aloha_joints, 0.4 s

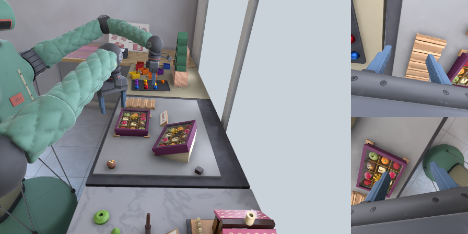R joints 105 48 -84 126 108 -98 130, 581 -141 1000, 1 0 -100, -77 -64 -1, 80. L joints 120 53 -113 108 -73 86 51, 734 284 960, 0 0 -100, -1 -100 0, 70. Torso joints 476. Base. Camera 745 -923 1428, 10 86 -50, 99 -6 9
[2.103, 0.916, -1.968, 1.886, -1.268, 1.506, 0.884, 0.64, 1.834, 0.838, -1.459, 2.192, 1.880, -1.710, 2.265, 0.73, 0.476, 0.000, 0.000, 0.000]

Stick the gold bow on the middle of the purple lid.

[2.101, 0.915, -1.968, 1.883, -1.268, 1.506, 0.883, 0.64, 1.832, 0.955, -1.438, 2.256, 1.901, -1.739, 2.219, 0.73, 0.476, 0.000, 0.000, 0.001]
